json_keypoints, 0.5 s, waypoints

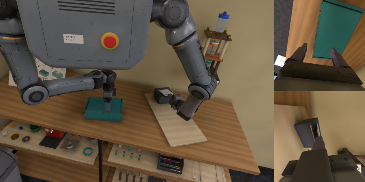R 403 -482 113, 97 15 -21, 20 3 98, 0. L 284 -54 136, 9 -1 -100, 99 -9 9, 80. Base. Camera -571 -55 836, 81 -15 -57, -12 -99 10
{"right": {"points": [286.5, -499.9, 137.5, 400.5, -482.2, 102.9, 404.6, -481.6, 122.6]}, "left": {"points": [273.0, -52.2, 255.3, 333.1, -57.9, 140.2, 234.1, -49.2, 131.4]}, "base": [0.0, 0.0, 0.000]}

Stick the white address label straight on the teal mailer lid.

{"right": {"points": [264.9, -434.6, 171.1, 378.9, -417.6, 136.2, 383.0, -416.7, 155.9]}, "left": {"points": [273.1, -52.1, 255.3, 333.3, -57.8, 140.3, 234.2, -49.0, 131.3]}, "base": [0.1, -0.1, 0.000]}
